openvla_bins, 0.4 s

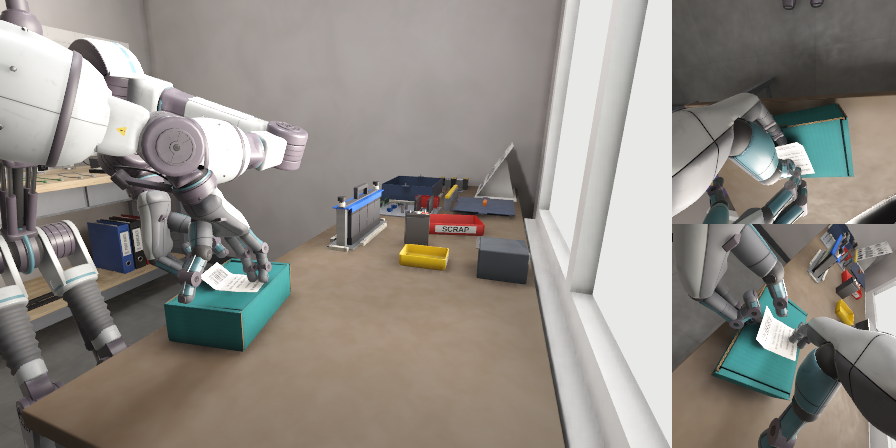R -185 106 635, 10 100 0, 39 -3 92, 119, tips 22 -29 142, 30 146 143, 6 146 144. L -237 72 728, 89 45 8, 45 -89 1, 12, tips 21 -35 153, 23 -82 155, 8 -54 93. Base. Camera 364, 0 -97 -26

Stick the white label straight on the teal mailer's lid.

128 128 128 128 128 128 255 128 128 128 128 128 128 128 128 128 130 126 130 128 128 128 25 128 128 128 128 129 128 128 128 128 128 128 128
